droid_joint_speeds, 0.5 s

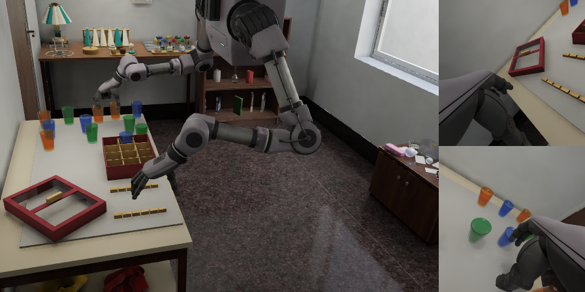R joints -13 38 101 20 -52 28, 428 -490 148, 0 -1 -100, 96 -27 0, 67, tips 15 5 124, 24 87 125, 5 88 125, -11 40 66, -27 38 59. L joints -26 29 130 25 -63 2, 349 320 193, 0 0 -100, -96 28 0, 96, tips 15 12 123, 26 -105 124, 5 -106 125, -16 -106 122, -40 -102 103. Torso joints 603. Base. Camera 524 1326 862, -30 -84 -45, -95 31 6

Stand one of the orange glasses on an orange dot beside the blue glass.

[0.45, 0.23, -0.77, 0.68, 0.22, -0.67, 0.30, 0.000, 0.000, 0.000, 0.000, 0.000, 0.000, 0.000, 0.000, 0.000, 0.000, 0.000, 0.000, 0.000, 0.000, 0.000, 0.00, 0.00, 0.00, 0.00, 0.00, 0.00, 0.00, 0.000, 0.000, 0.000, 0.000, 0.000, 0.000, 0.000, 0.000, 0.000, 0.000, 0.000, 0.000, 0.000, 0.000, 0.000, 0.000, 0.000, 0.000, 0.000]
